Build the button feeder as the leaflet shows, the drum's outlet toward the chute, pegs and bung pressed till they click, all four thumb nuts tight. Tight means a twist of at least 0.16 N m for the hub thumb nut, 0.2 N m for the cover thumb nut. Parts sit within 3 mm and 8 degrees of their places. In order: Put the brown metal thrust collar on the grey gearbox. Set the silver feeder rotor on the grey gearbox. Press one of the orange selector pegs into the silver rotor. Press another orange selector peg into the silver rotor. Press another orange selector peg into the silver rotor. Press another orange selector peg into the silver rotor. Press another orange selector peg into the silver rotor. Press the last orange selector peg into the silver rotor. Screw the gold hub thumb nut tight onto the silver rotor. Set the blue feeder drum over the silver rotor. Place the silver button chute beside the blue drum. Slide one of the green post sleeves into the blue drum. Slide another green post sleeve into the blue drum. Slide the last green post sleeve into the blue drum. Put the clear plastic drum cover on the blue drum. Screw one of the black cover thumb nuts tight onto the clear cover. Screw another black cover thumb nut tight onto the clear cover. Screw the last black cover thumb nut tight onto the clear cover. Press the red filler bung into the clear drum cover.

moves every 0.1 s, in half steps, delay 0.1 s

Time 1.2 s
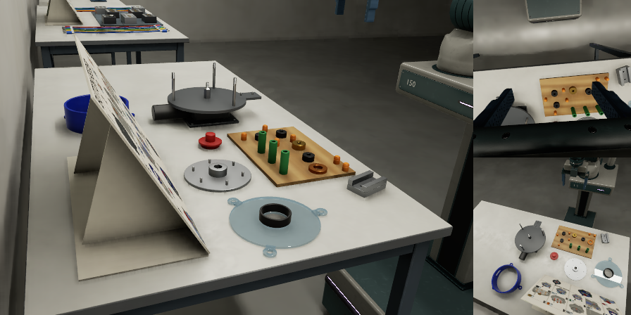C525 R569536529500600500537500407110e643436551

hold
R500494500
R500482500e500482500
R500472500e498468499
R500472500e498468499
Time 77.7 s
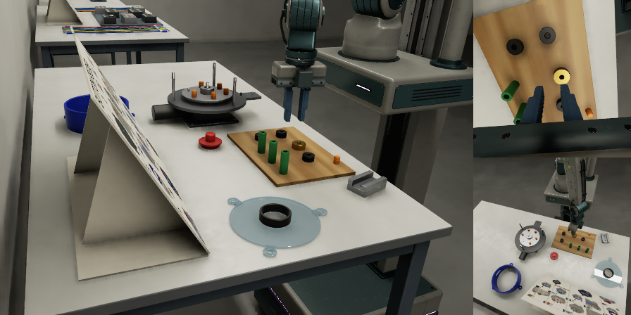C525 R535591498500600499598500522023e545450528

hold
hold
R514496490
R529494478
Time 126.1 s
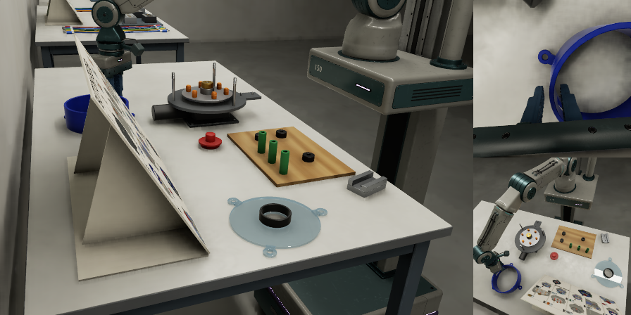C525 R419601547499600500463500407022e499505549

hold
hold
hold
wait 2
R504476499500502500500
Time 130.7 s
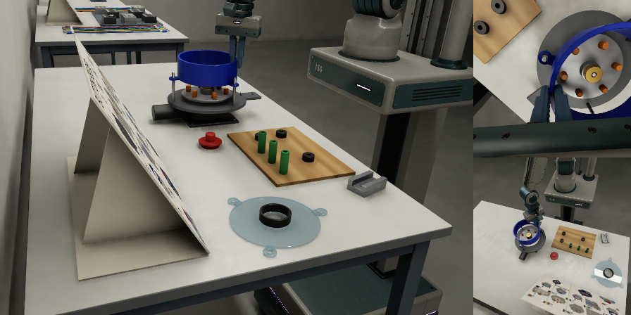C525 R501574546498600501402498520006e551443538

R499514504
R498514506
R499508504
R499508504
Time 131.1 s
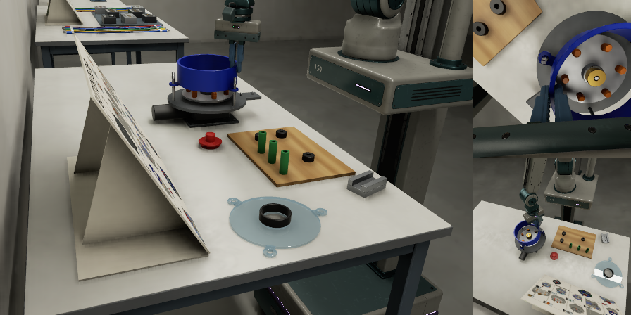C525 R501577546499600498402499520006e548444539

R499510504
R499510504
R499508502
R499508502
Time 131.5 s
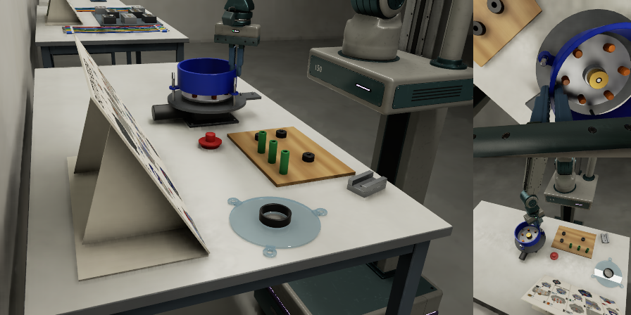C525 R501579546499600499402499520006e545445539

R499510502
R499510504
R499508504
R499508504
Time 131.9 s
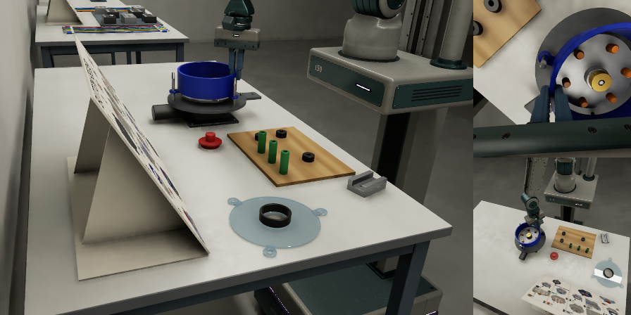C525 R501582546499600499402499520006e543447539

R499510502
R499510502
R499508502
R499508502
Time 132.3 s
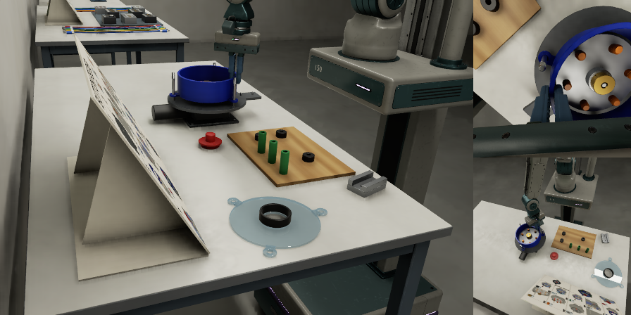C525 R501584546499600499402499520006e541448538

R499508502
R499508502
R499506502
hold
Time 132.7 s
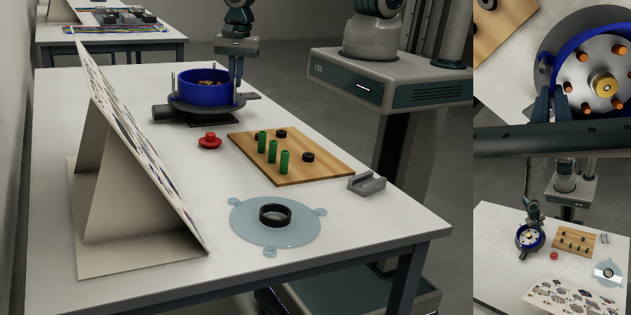C525 R501586546499600499402499520006e539449539

R497500501
hold
hold
R500498500501500503500
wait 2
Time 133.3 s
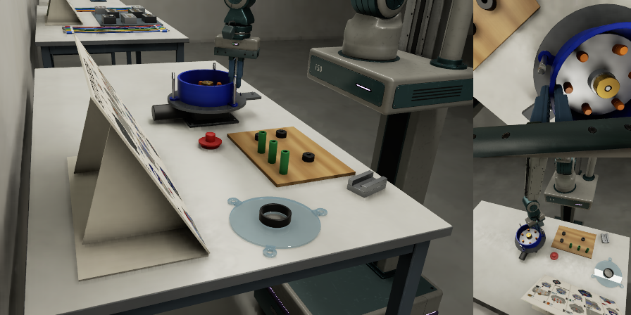C525 R501587546498600499402498520006e539449539

hold
R500500500500500500516
R499502502
R497502501502500501500
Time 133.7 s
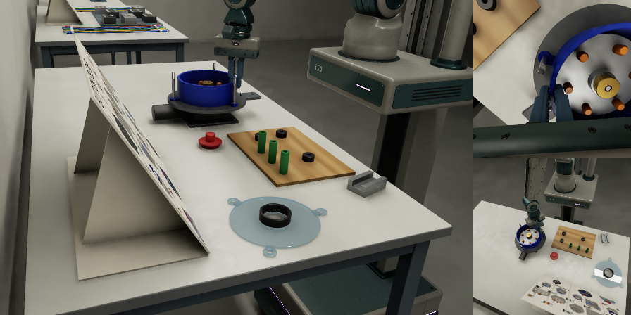C525 R500587546499600499402499520022e539449539

hold
hold
hold
R502476501
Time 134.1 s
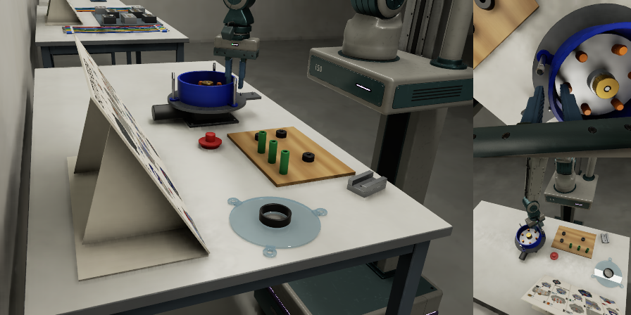C525 R500587546498600500402498520022e539449538

R503452499500498500500
R511438487500490500500
R520438473500480500500
R536448451500462500500
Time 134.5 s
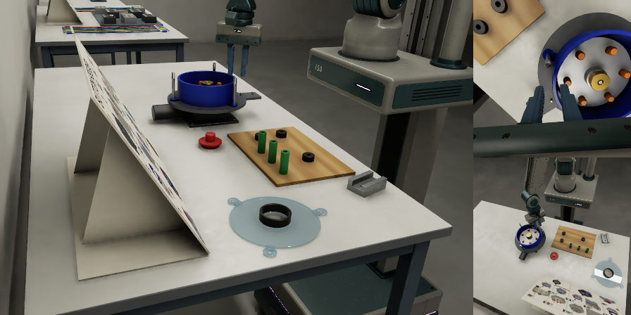C525 R503575543498600499401498512022e551442538

R551460433503448499534
R559474423503442499500
R561484417501438498500
R561492417500438500500
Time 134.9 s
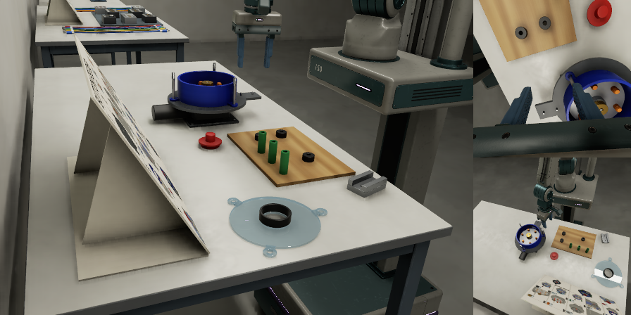C525 R515568527499600500405499470056e564437538

R560496419500438500500
R563502418501436498500
R561506417501438498500
R560510419501438498500
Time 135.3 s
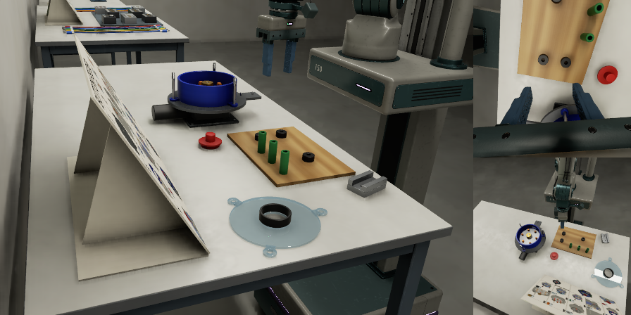C525 R529569510499600500429499429056e570436535

R560512419500438500500
R560516419498438499500
R563520418499438497500
R561524417501438498500
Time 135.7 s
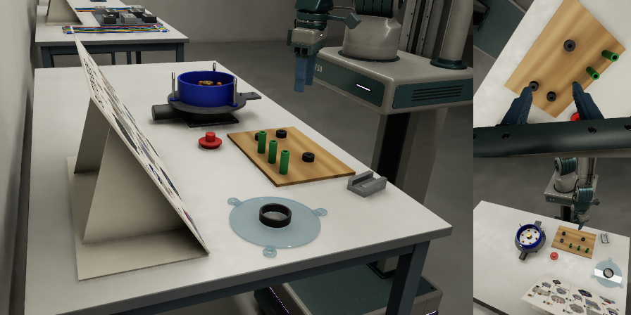C525 R542572492499600500470500405056e572439528

R560526419500438500500
R562530420500438500500
R562532420501438498500
R560536419501438498500
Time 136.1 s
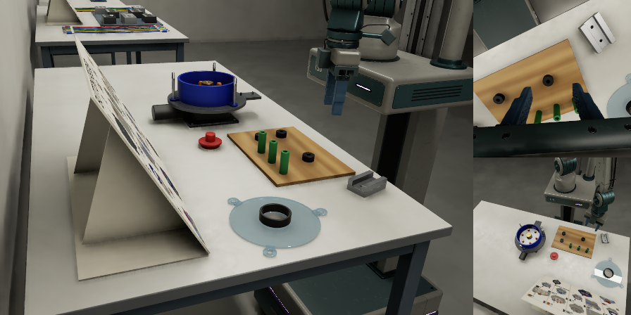C525 R556578474499600501517501401056e574445515

R560542419498438499500
R558554425498440499500
R551562433500448500500
R533562454500466500500
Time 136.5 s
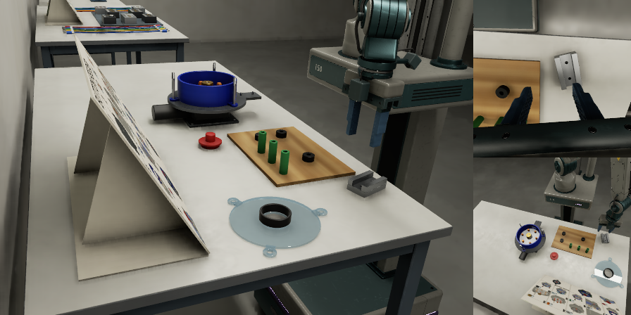C525 R568590458499600501557501418056e575455501

R516550478498482499500
R506528494
hold
hold
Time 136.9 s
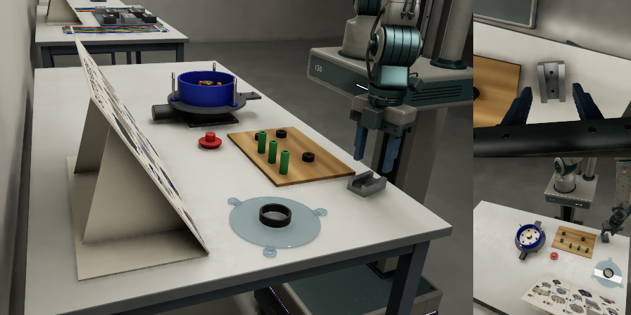C525 R571597455499600500564500423056e575460495

hold
hold
hold
R496514499501502498500
R492530497501504498500
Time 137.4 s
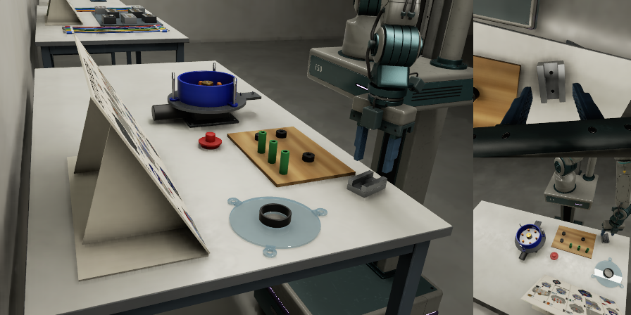C525 R571597455500600500564500423056e574461495

R492538497
R496536499
R500534500
R500530500
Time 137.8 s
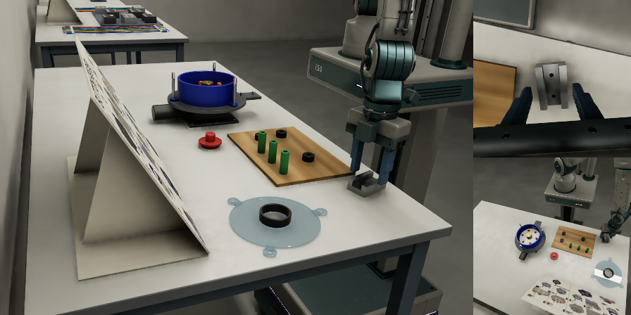C525 R570605454500600500562500422056e573467490

R500518500
R499506502
hold
R500500500500500500460
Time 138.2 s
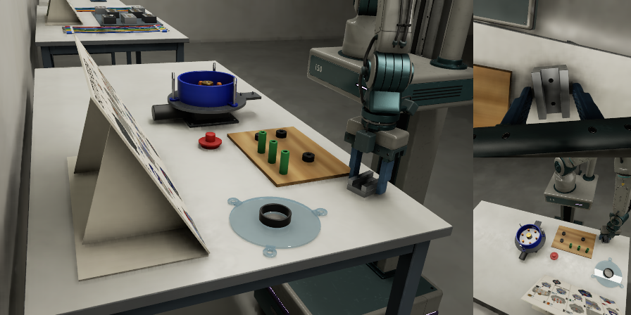C525 R570608454500600500562500422056e573469488

R500500500500500500460
R500500500500500500460
R500500500500500500490
R500500500500500500490
R500500500500500500490
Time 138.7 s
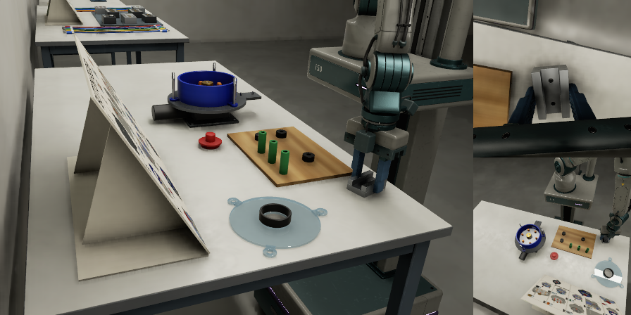C525 R570609454500600500562500422043e573469488

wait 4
R498478506
R493454513
R482438532500502500500
R471432553500506500500
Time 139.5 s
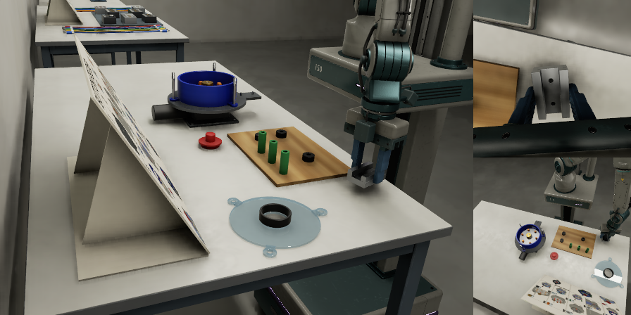C525 R568600457500600500562500422043e572462494

R460434571500506500500
R456444582500506500500
R453452585501508498500
R453458587503508499500
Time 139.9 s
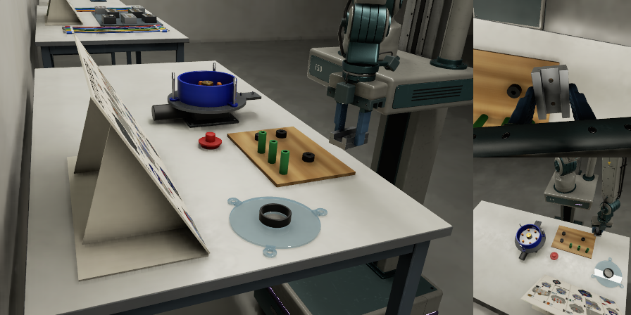C525 R558588474501600499558499418043e567449510

R449462590502506501500
R451464591500506500500
R451464591500508500500
R449466590502508501500
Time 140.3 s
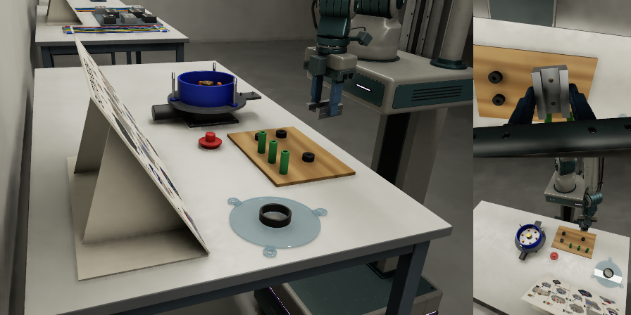C525 R547580494500600499553499415043e564441527

R449470590502508501500
R449472590500508500500
R449472592500508500500
R451472593502508501500
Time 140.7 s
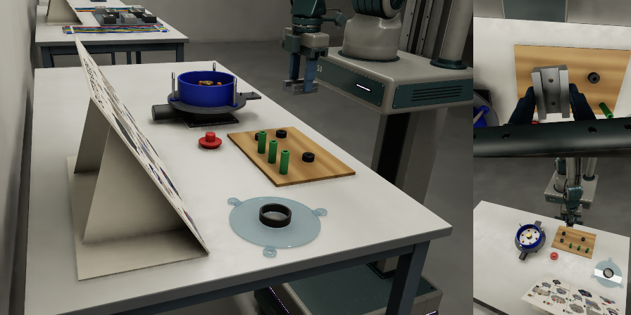C525 R536574514500600499548499412043e563436543

R451476593502508501500
R449480592500508500500
R446484593500508500500
R448488594502508501500
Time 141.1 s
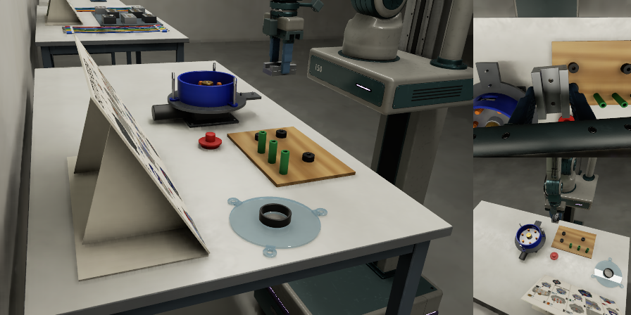C525 R525569534500600499543499410043e564434553

R448496594502508501500
R449508592500506500500
R453528585500506500500
R460544573502506501500
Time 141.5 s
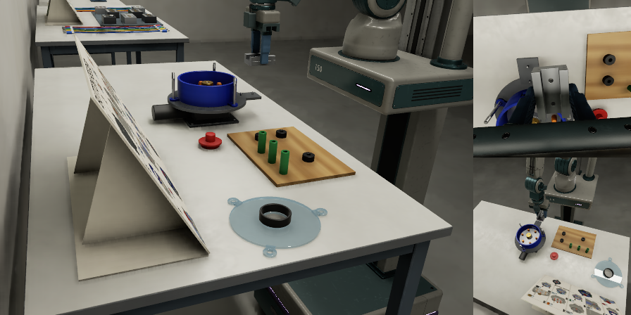C525 R514571554501600499538499408043e556436560

R473548548502504501500
R486542523
R495524507
hold
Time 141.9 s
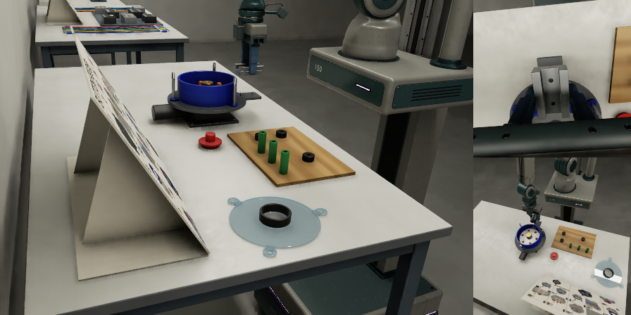C525 R509580561501600500537500407043e546441563

hold
hold
hold
R500504500
R500510500
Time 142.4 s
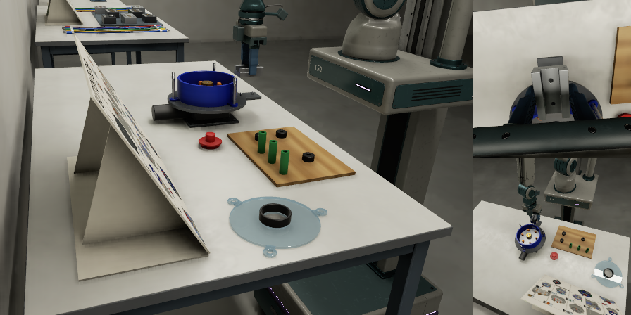C525 R510580561500600500537500407043e545441562

R500512500
R500510500
R500510500
R498510499
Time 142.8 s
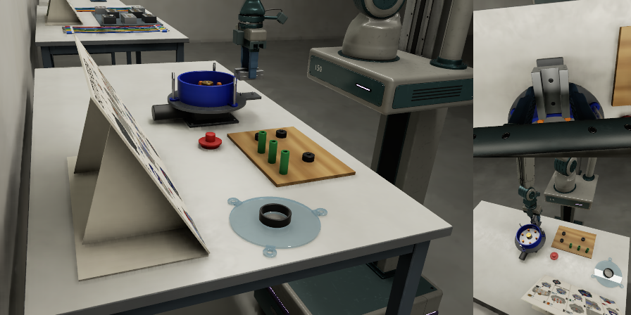C525 R510583561500600500537500407043e543443562

R498510499
R500510500
R500510500
R500510500501502503500
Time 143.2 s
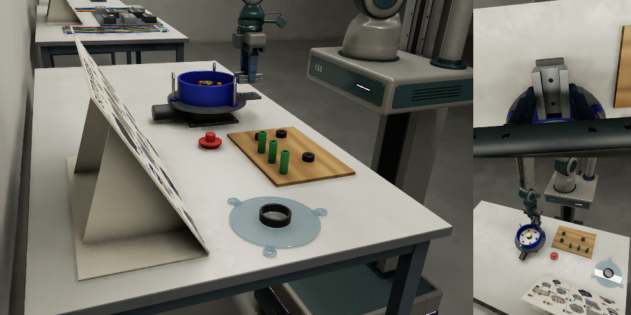C525 R509585561500600500537500407043e540445562

R498510499
R500510500500500500500
R500510500
R500510500
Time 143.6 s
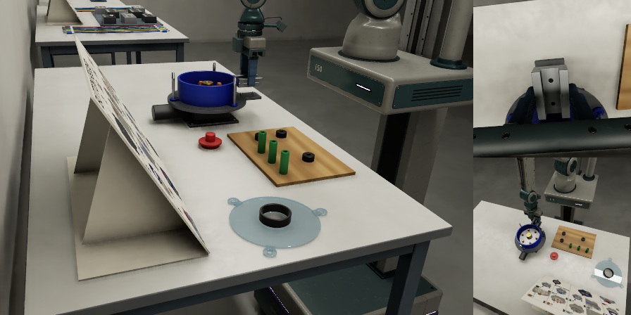C525 R509588561500600500536500407043e538446562

R500510500
R500510500
R500510500
R500510500
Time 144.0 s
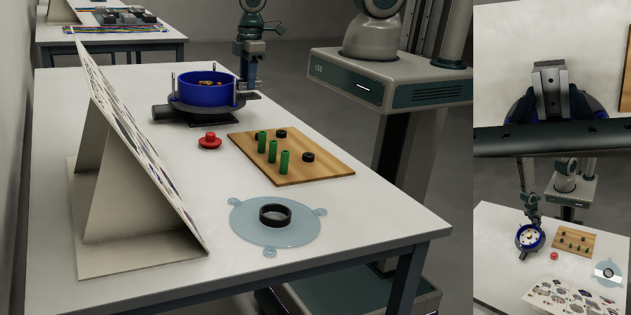C525 R509590561500600500536500407043e535448562

R500510500
R500510500
R500508500
R500508500
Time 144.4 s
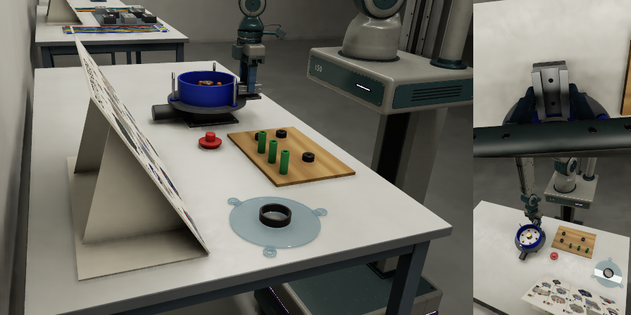C525 R509593561500600500536500407043e533449562

R500508500
R501510498
R501508498
R501506498
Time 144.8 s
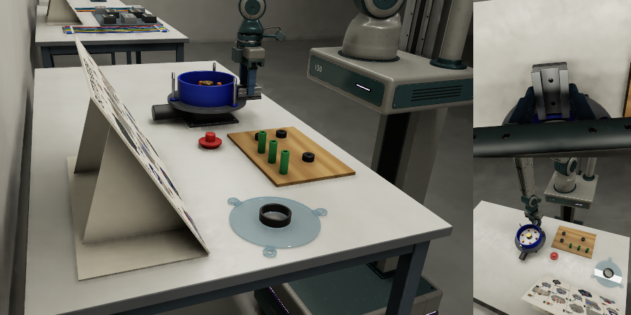C525 R509595561500600500536500407043e532451561

hold
hold
R500498500
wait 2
R500500500
R500500500500500500512
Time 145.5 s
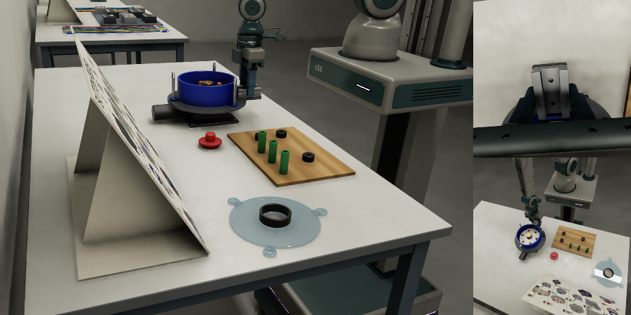C525 R509595561500600500536500407043e531451562

R501500498
hold
hold
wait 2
R500478500
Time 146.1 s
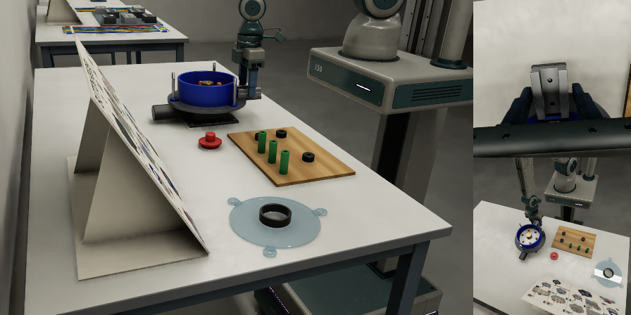C525 R509595561500600500536500407055e531451561

R501456498
R503440484
R504436463
R505440436
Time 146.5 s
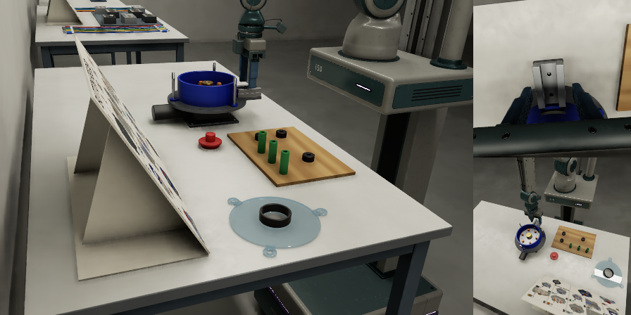C525 R509585558499600500536500407055e543443559

R509450414
R510464400
R509478395500500500471
R510490393
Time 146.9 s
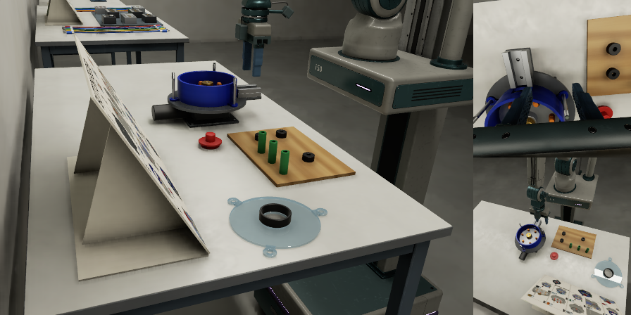C525 R512575539500600500536501407055e553439549

R510496391
R510504391
R510510393
R511520396
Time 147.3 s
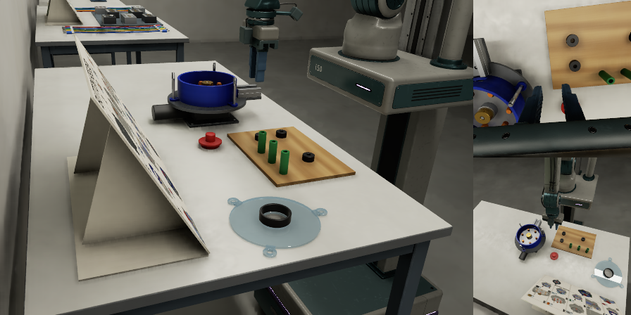C525 R514575515499600501536501407026e553442537

R512530398
R509546408498500499500
R508556422
R504554451
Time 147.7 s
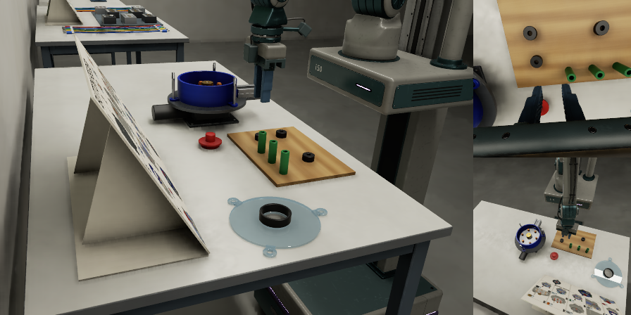C525 R517583494500600500536500407026e549450523

R502544475
R500526494
hold
hold
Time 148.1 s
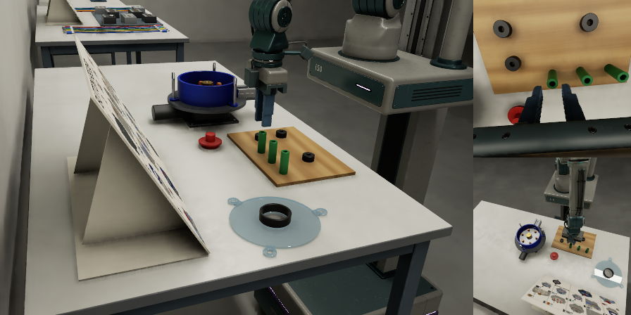C525 R517591489500600500536500407026e546454518

hold
R500500500
R500500500500502500500
R500496500500510500500
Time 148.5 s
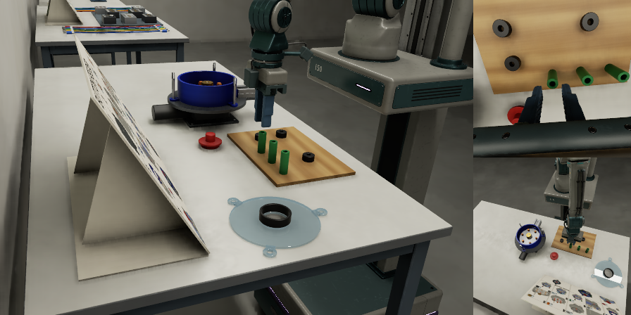C525 R517591489500600500535500406026e546454518

R500490500500520500500
R502486501500536500500
R502482501500546500500
R500482500500550500500
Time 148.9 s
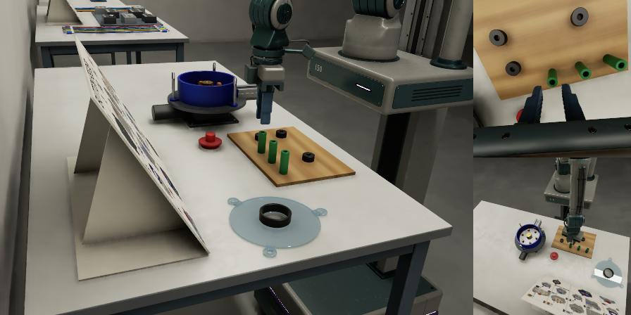C525 R517588489500600500512500401026e550453518

R500486500500550500500
R500490500500540500500
R500494500500528500500
R500498500500520500500
